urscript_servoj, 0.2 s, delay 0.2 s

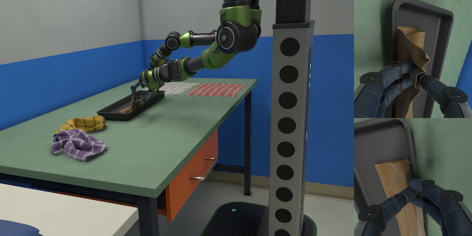R joints -16 -3 94 -14 -45 -161, 529 -120 884, 13 0 -99, -99 -4 -13, 0, tips 0 -4 145, 12 3 148, -12 2 146. L joints -27 -14 87 -100 -33 -72, 510 122 871, 65 6 -76, 75 8 65, 0, tips 0 6 146, 12 -6 148, -12 -5 148. Torso joints 762. Base. Camera -269 1350 1204, 41 -87 -28, -91 -42 -5
servoj([-0.2717, -0.0491, 1.6409, -0.2399, -0.7937, -2.8157]) # right
rq_move(255) # right
set_thumb([0.000, -0.004, 0.145]) # right
set_index([0.012, 0.003, 0.148]) # right
set_middle([-0.012, 0.002, 0.146]) # right
servoj([-0.4736, -0.2529, 1.5223, -1.7493, -0.5748, -1.2537]) # left
rq_move(255) # left
set_thumb([0.000, 0.006, 0.146]) # left
set_index([0.012, -0.006, 0.148]) # left
set_middle([-0.012, -0.005, 0.148]) # left
set_torso([0.762])
set_base([0.000, 0.000, 0.0000])

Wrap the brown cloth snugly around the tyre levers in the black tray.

rq_move(254) # right
set_thumb([0.000, 0.010, 0.138]) # right
set_index([0.012, -0.011, 0.141]) # right
set_middle([-0.012, -0.007, 0.141]) # right
servoj([-0.4759, -0.2576, 1.5312, -1.7433, -0.5766, -1.2609]) # left
set_thumb([0.000, -0.012, 0.137]) # left
set_index([0.012, 0.009, 0.140]) # left
set_middle([-0.012, 0.010, 0.140]) # left
